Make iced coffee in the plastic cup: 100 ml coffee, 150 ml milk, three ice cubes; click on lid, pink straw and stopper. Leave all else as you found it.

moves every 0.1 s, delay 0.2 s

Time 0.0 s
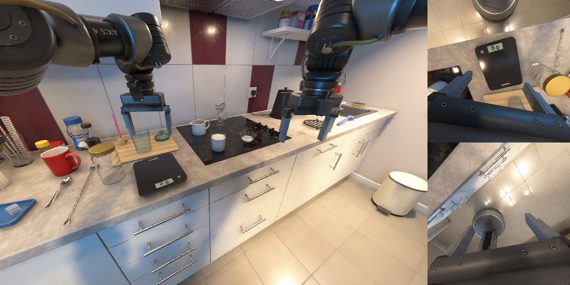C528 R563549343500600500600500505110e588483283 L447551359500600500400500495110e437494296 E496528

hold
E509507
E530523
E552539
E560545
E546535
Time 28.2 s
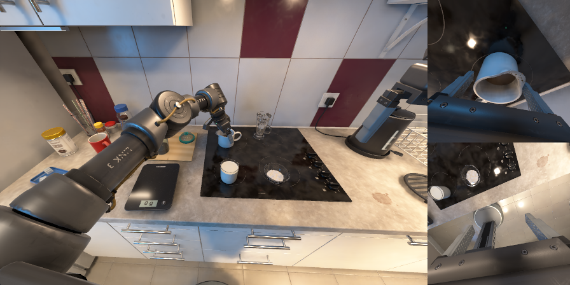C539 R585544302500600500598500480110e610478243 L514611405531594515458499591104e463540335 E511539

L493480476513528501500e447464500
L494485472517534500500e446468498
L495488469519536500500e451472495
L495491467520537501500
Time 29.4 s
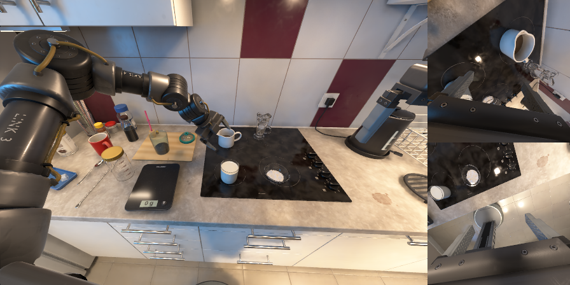C539 R585544302500600500598500480110e611478243 L507598374553580529564440549104e416518331 E511539

L495500468528530506500e473509496
L495502468529530506500
L495504470530529506500
L495508470530528507500
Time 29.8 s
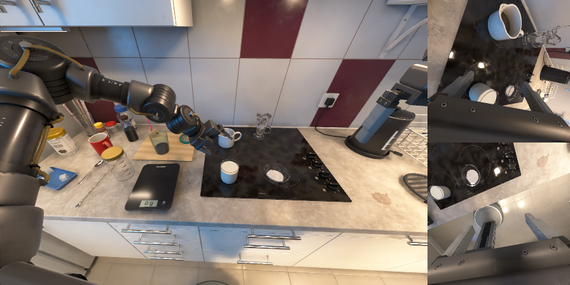C539 R585544302500600500598500480110e611478243 L504598360562571534578438488104e406521329 E511539

L496511471531527507500
L496514472532526508500
L496516474532525508500e483529503
L496515477529522507500e483531502
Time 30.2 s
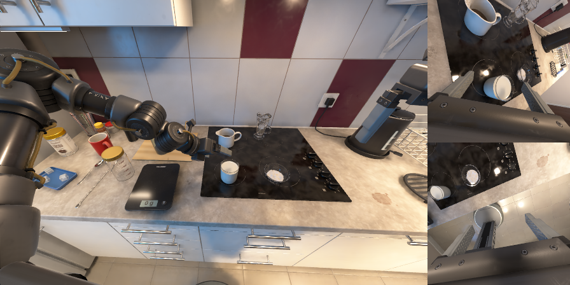C539 R585544302500600500598500480110e611478243 L503601350568564537571457444104e399528329 E511539

L496513479525520506500
L497510483520515504500
L498507488515511503500
L499505493509507502500
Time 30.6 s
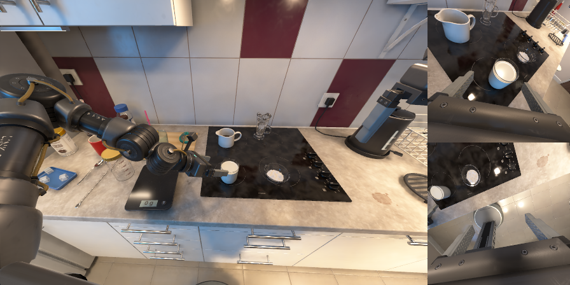C539 R585544302500600500598500480110e611478243 L501607340574555539551492415104e393540330 E511539

L501502496504504501500
hold
hold
hold
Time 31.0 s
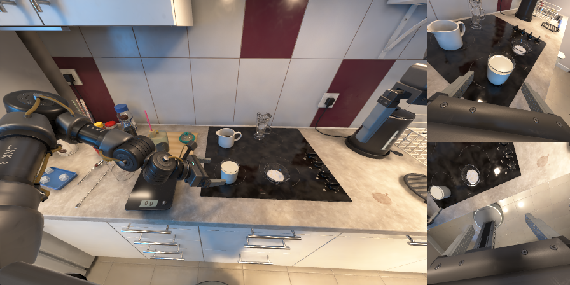C539 R585544302500600500598500480110e610478243 L501608338575553539546500411104e391544330 E511539

hold
L506505504500500500494
L514510508
L526518513
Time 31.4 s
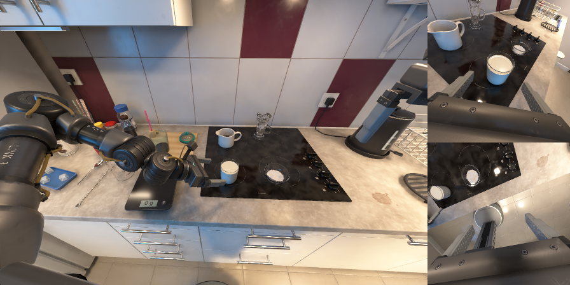C539 R585544302500600500598500480110e611478243 L501608338575553539546500411104e392545330 E511539

L533522517
L533522517e535517515
L527518514e529512511
L518512509
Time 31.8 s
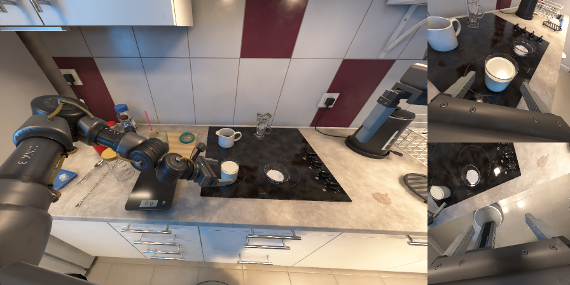C539 R585544302500600500598500480110e610478243 L511615344575553539546500411098e403551335 E511539

L510508505
L505503502
hold
hold
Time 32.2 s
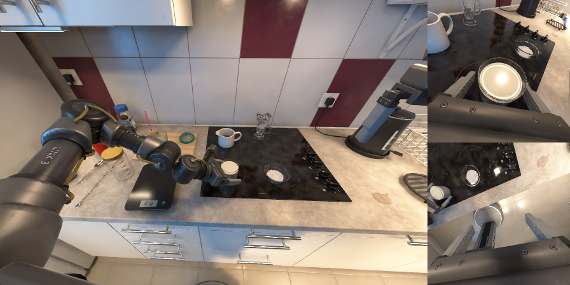C539 R585544302500600500598500480110e610478243 L518620347575553539546500411098e409554337 E511539

hold
L500500500500500500460
hold
hold
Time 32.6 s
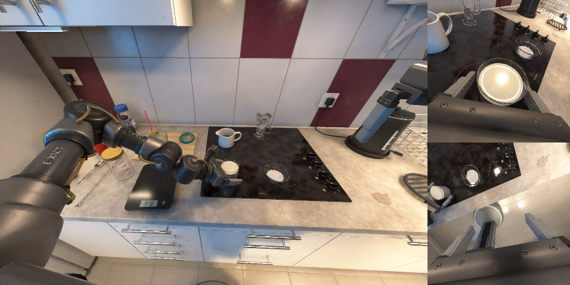C539 R585544302500600500598500480110e610478243 L518620347575553539546500411096e409554337 E511539

hold
hold
hold
L499496500
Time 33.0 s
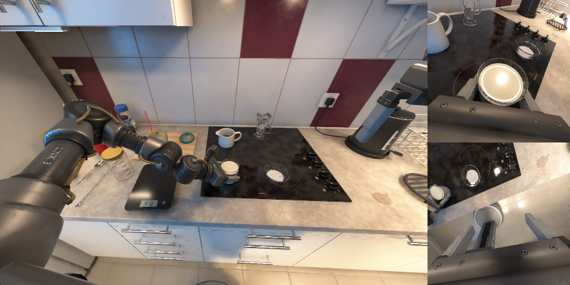C539 R585544302500600500598500480110e611478243 L518620347575553539546500411071e409554337 E511539

L499489500
L498478500
L495466501
L485460505501499501500
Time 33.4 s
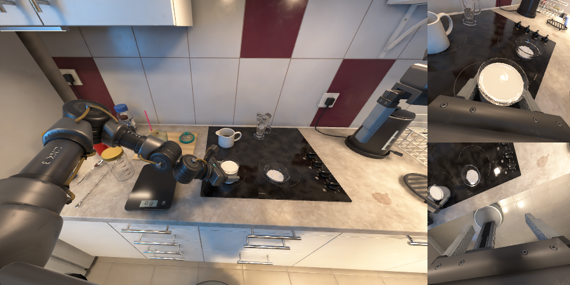C539 R585544302500600500598500480110e610478242 L518617347575553539546500411071e409550337 E511539

L472461510500497501500e474459485
L460465515500495501500
L454468517499494501500
L453469517500494502500
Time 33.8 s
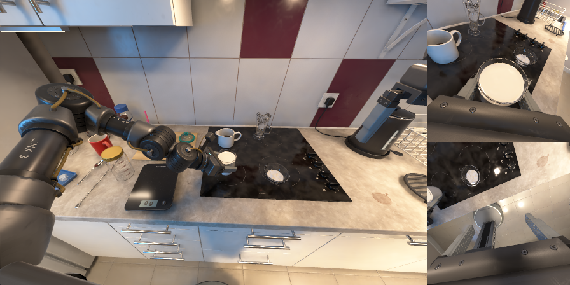C539 R585544302500600500598500480110e610478243 L508602351573554541549500413071e400536332 E511539

L453469518500494502500e461478471
L453469518500494502500e462480469
L454469517499494502500e463483468
L452470518500494502500e464488467
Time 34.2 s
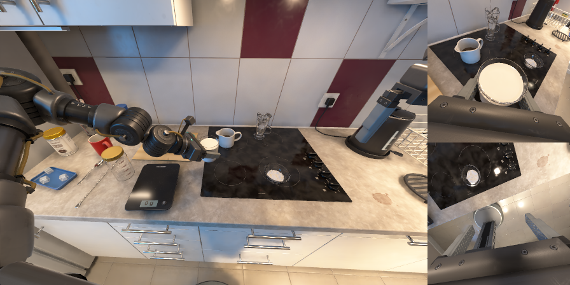C539 R585545302500600500598500480110e611478243 L491591358569556546555501417071e384528321 E511539

L451474518500494501500e466494467
L448480520500494501500e466502468
L447487520499494502500e467515472
L446495521500494502500e469521474
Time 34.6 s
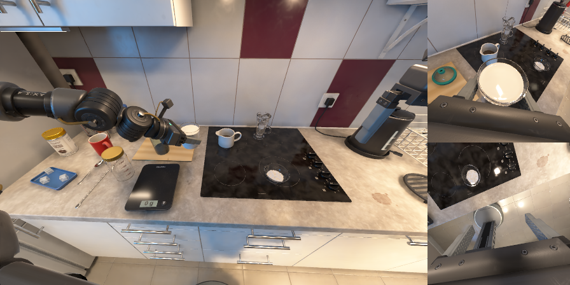C539 R585545302500600500598500480110e611478243 L472581365564557551562502421071e370526309 E511539

L446503520500494502500e473522476
L445509521500494502500e477519477
L446512520499494502500e480518479
L447513520500494501500e483517480
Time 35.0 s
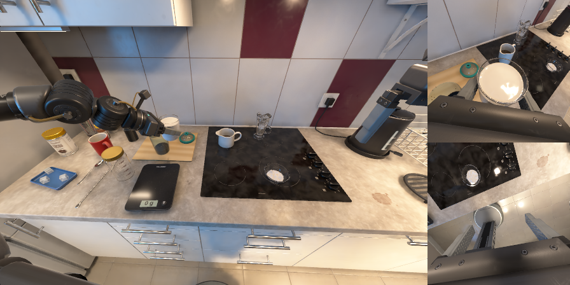C539 R585545302500600500598500480110e611478242 L451582373558559556567503426071e359533299 E511539

L448512519500494501500e485521483
L451511518500494502500
L455510516500495502500
L465508512500496501500
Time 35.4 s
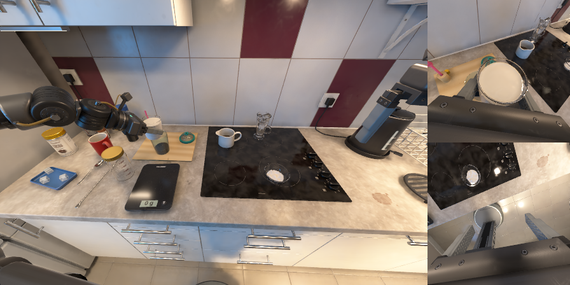C539 R585545302500600500598500480110e611478243 L433586380554560559572504431071e353541292 E511539

L475505508500497501500
L485502505
L493500502
L498499500500499500500
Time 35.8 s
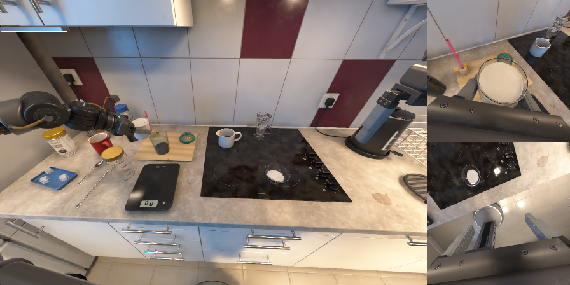C539 R585545302500600500598500480110e611478243 L420590384550562561575505434071e351544290 E511539

hold
hold
hold
hold
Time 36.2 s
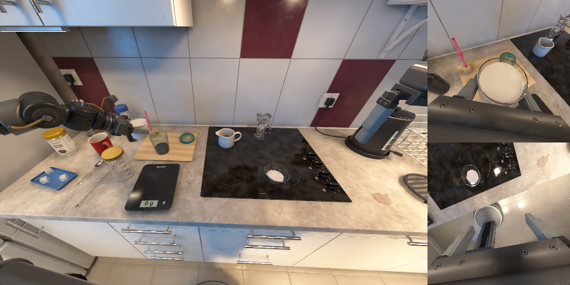C539 R585545302500600500598500480110e611478243 L419590385549562562576505435071e351544289 E511539

hold
L501498499
hold
hold
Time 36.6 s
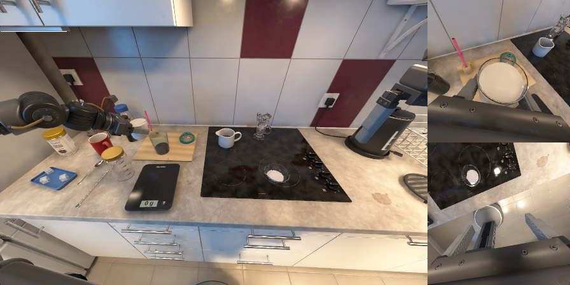C539 R585545302500600500598500480110e611478243 L419590385549562562576505435071e351544289 E511539

hold
hold
hold
hold
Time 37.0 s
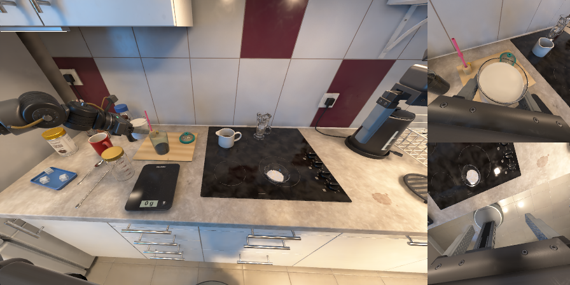C539 R585545302500600500598500480110e611478243 L419590385549562562576505435071e351544289 E511539

L501499499499500502500
L501499499498500505500
L502498500496500508500
L503498501495500510500
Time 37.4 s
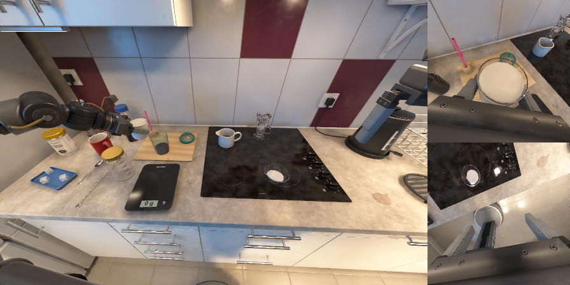C539 R585545302500600500598500480110e611478243 L420590385548563561576505435071e352543291 E511539

L503498501493500512500
L501498500493500514500
L499503498492500515500
L497508498492500516500
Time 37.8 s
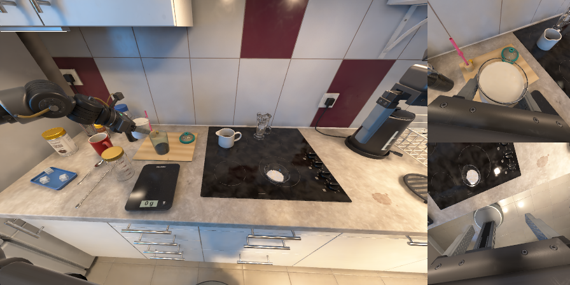C539 R585545302500600500598500480110e611478243 L420590385539573556575511434071e357536297 E511539

L496512498492500516500
L497511498492500515500e525479520
L498508498493500514500
L498505498494500513500
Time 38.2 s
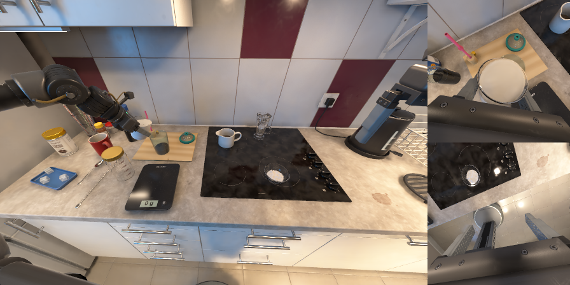C539 R585545302500600500598500480110e611478243 L419594385520586547571520432071e366528305 E511539

L498503498495500511500
L499501498495500509500
L499501498496500508500
L499500499496500507500
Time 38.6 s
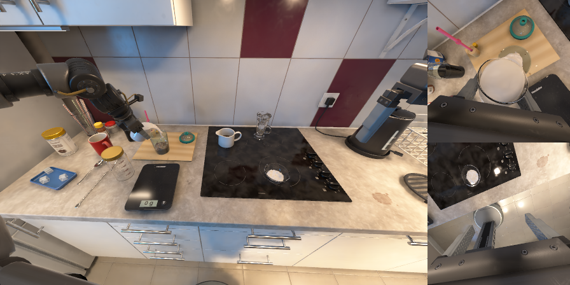C539 R585544302500600500598500480110e610478242 L418595384508591541568525431071e374522311 E511539

L499500499497500507500
L500499499497500507500
L499500499497500507500
L500500499496500507500
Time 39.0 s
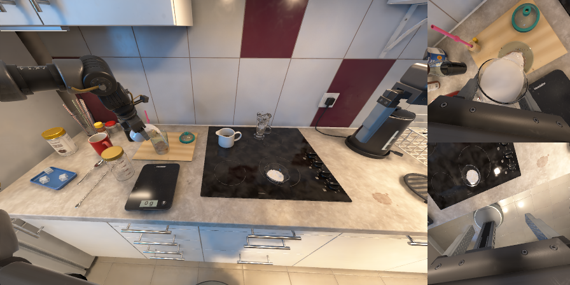C539 R585544302500600500598500480110e611478242 L418596384498593536565529429071e380519314 E511539

L499500499496500507500
L500499499497500506500
L499499498497500506500
L499499498497500506500
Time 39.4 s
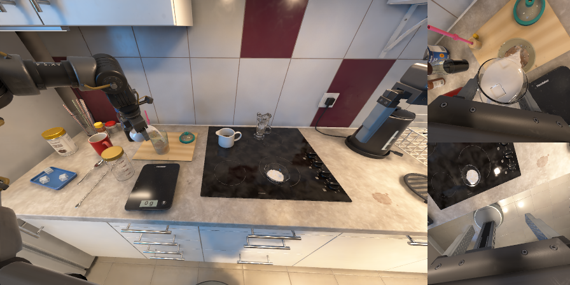C539 R585544302500600500598500480110e610478242 L418596384489594531562531428071e386517318 E511539

L499499499497500506500
L500499500498499505500
L500498500498500505500
L500498499497500505500
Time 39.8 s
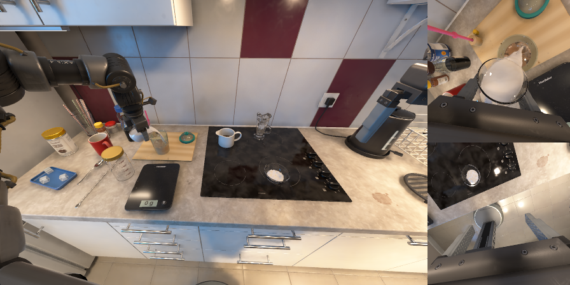C539 R585544302500600500598500480110e611478243 L417597384482595527560533427071e391516320 E511539

L500498499497500506500
L500498499497500506500
L500498500497500506500
L500498500497500505500
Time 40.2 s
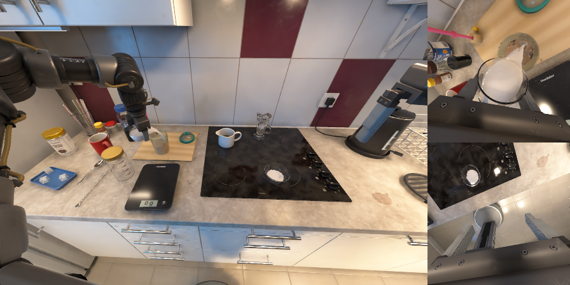C539 R585544302500600500598500480110e611478243 L417596383476594524558534426071e397515323 E511539

L500499499497500506500e517494505
L500499499498500505500
L501499499500500502500
L500499499502500496500
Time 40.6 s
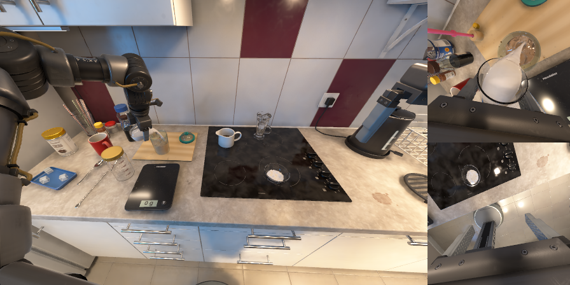C539 R585544302500600500598500480110e611478243 L417596383469593521555535424071e403513324 E511539

L500500500505500490500
L499500500507500486500
L500500500507500486500e465505483
L501499500507500487500
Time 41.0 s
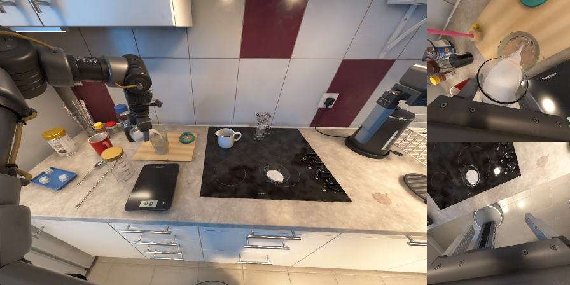C539 R585545302500600500598500480110e611478243 L417597384478594525558534426071e395515322 E511539

L503498500505500490500
L502498500504500493500
hold
L500499500
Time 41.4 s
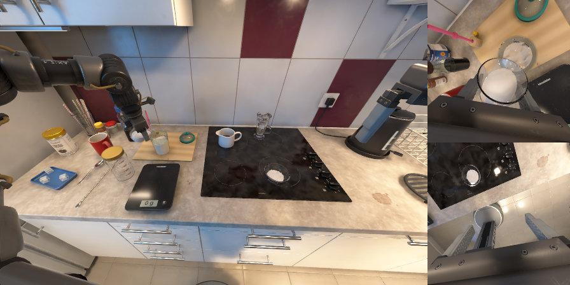C539 R585544302500600500598500480110e611478243 L418596384491594532563530428071e385517317 E511539

hold
hold
L501499499500500500500
hold
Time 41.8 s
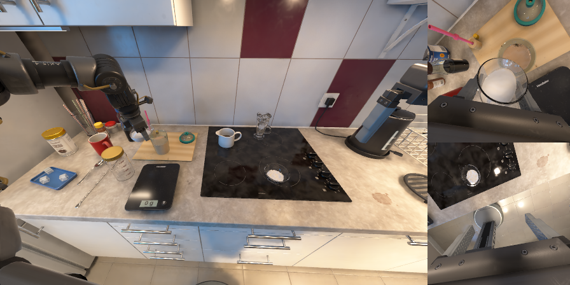C539 R585544302500600500598500480110e611478242 L418596384492594533563530429071e384517316 E511539

hold
hold
hold
hold
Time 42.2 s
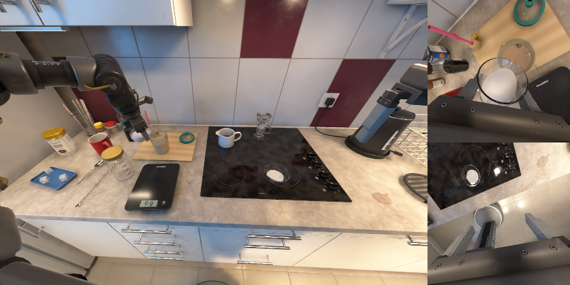C539 R585544302500600500598500480110e611478243 L418596384493594533563530429071e384517316 E511539

hold
hold
hold
L505497494500501498500
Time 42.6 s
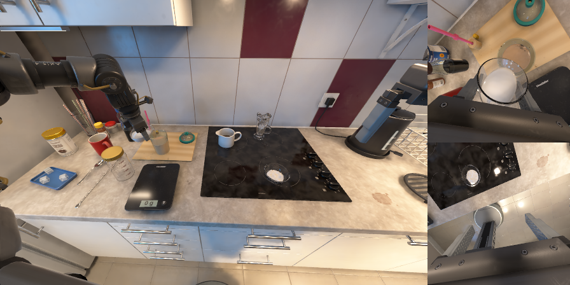C539 R585544302500600500598500480110e611478243 L418596384493594533563530429071e384517316 E511539

L513494487501501497500
L525488476502503493500
L536483466503504491500
L544479457503505488500e484492482
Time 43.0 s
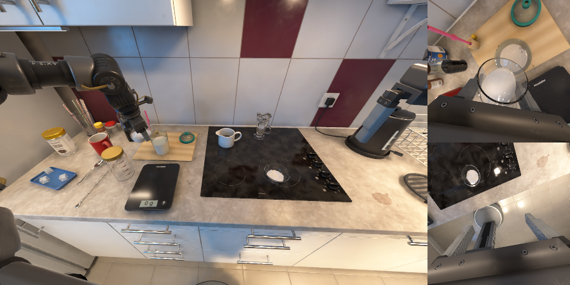C539 R585544302500600500598500480110e611478242 L421595381495594534563529428071e382516314 E511539

L548479454503505487500e488491484
L552480455503506487500e492492488
L555483458503506487500e498493493
L560487462504506486500e506493500
